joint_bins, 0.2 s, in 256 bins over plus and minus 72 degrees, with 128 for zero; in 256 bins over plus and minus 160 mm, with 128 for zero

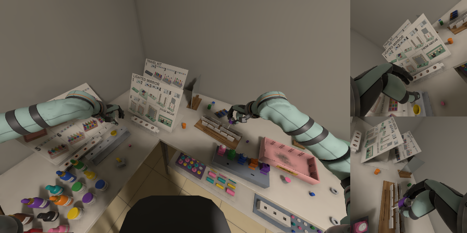R joints 29 61 -20 121 79 -94 65, 459 -274 251, 0 0 -100, 98 17 0, 21, tips 13 23 104, 20 56 105, 5 56 105. L joints 50 79 -51 122 76 -71 71, 460 268 253, 0 0 -100, -98 17 0, 29, tips 13 -18 105, 20 -60 106, 5 -60 105. Torso joints 343. Base. Head 0 45. Camera 94 -2 673, 68 0 -73, 0 -100 0

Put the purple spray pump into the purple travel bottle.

128 128 128 128 128 128 128 19 128 128 128 128 128 128 128 128 128 128 128 128 128 128 128 128 93 128 128 128 128 128 128 128 128 128 128 117 124 117 128 128
